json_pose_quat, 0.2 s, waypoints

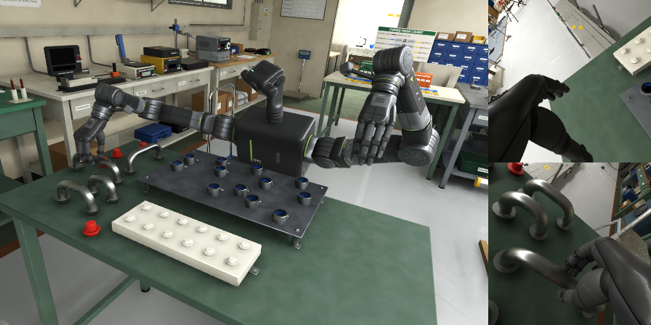R 569 -456 921, 0 0 -100, 100 3 0, 20, tips 15 27 125, 24 63 126, 6 63 126, -10 40 66, -22 40 59. L 473 355 1135, 0 0 -100, -100 0 0, 96, tips 15 12 123, 21 -106 124, 4 -106 125, -13 -107 122, -28 -104 102. Base. Camera 1240 398 1411, -83 -37 -43, -44 89 8
{"right": {"position": [0.569, -0.456, 0.921], "rotation": [0.001, 0.698, 0.717, 0.000], "gripper": 0.020, "thumb": [0.015, 0.027, 0.125], "index": [0.024, 0.063, 0.126], "middle": [0.006, 0.063, 0.126], "ring": [-0.010, 0.040, 0.066], "little": [-0.022, 0.040, 0.059]}, "left": {"position": [0.473, 0.355, 1.135], "rotation": [0.001, 0.707, -0.707, 0.000], "gripper": 0.096, "thumb": [0.015, 0.012, 0.123], "index": [0.021, -0.106, 0.124], "middle": [0.004, -0.106, 0.125], "ring": [-0.013, -0.107, 0.122], "little": [-0.028, -0.104, 0.102]}, "base": [0.000, 0.000, 0.000]}

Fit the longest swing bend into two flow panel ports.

{"right": {"gripper": 0.004, "thumb": [0.017, 0.042, 0.119], "index": [0.022, 0.053, 0.122], "middle": [0.006, 0.053, 0.121], "ring": [-0.010, 0.040, 0.063], "little": [-0.021, 0.040, 0.057]}}
